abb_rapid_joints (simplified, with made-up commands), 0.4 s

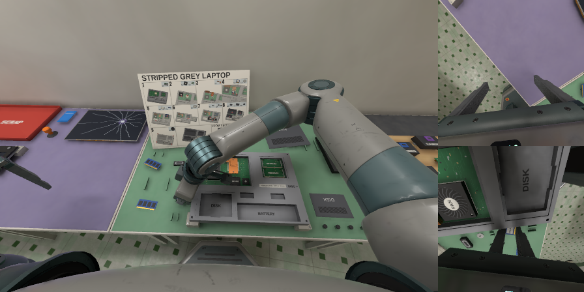R joints 83 6 -101 129 -114 68 52, 329 135 18, -3 35 -94, -96 24 12, 26. L joints 29 127 -54 136 102 -55 76, 253 551 125, 0 0 -100, 87 -50 0, 128. Torso joints 622. Base. Camera 129 5 559, 62 2 -78, 3 -100 0
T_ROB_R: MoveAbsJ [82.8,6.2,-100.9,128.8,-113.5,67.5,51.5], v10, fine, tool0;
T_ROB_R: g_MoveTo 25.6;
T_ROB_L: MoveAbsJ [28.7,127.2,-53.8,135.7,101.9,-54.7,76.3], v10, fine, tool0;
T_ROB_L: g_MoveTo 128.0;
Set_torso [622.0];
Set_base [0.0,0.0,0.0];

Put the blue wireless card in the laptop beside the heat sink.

T_ROB_R: MoveAbsJ [92.0,7.1,-94.2,130.4,-97.9,71.1,47.3], v200, fine, tool0;
T_ROB_R: g_MoveTo 14.0;
T_ROB_L: MoveAbsJ [28.8,127.2,-53.8,135.7,102.0,-54.8,76.2], v10, fine, tool0;
